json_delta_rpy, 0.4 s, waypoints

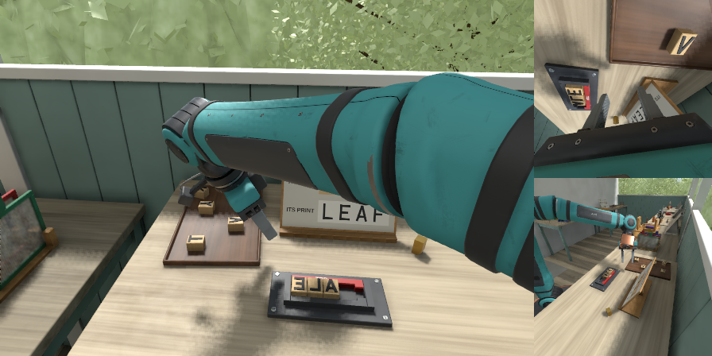R 473 407 87, 29 -37 -88, 78 63 -1, 50. Camera -29 231 475, 83 28 -48, 32 -95 0

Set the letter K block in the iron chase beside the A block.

{"arm": {"position": {"x": 74.2, "y": 122.6, "z": -1.2}, "rotation": {"roll": -4.0, "pitch": -3.7, "yaw": 24.9}}}
